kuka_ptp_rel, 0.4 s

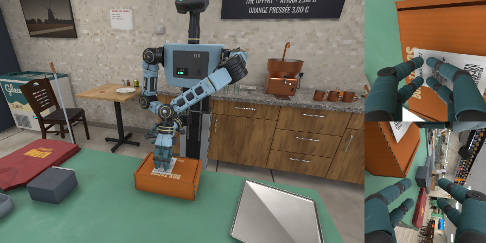R joints 1 13 -67 102 -73 -94 90, 402 -90 917, 88 -44 -19, 18 -8 98, 39, tips 19 -28 131, 19 28 131, -19 27 131, -19 -27 131. L joints 92 4 -126 77 73 -52 89, 544 3 882, 38 1 -92, -92 -5 -38, 3, tips 19 9 131, 19 -10 131, -19 -10 131, -19 9 131. Torso joints 772. Base. Camera 1120 253 1364, -88 -25 -41, -29 96 2

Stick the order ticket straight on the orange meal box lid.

R: PTP_REL {A1 -0.36, A2 19.44, A3 12.55, A4 27.70, A5 33.56, A6 -0.69, A7 -35.16}
R: GRIP(40.0)
L: PTP_REL {A1 1.92, A2 0.67, A3 -1.21, A4 8.27, A5 -3.63, A6 -1.28, A7 8.15}
L: GRIP(10.8)
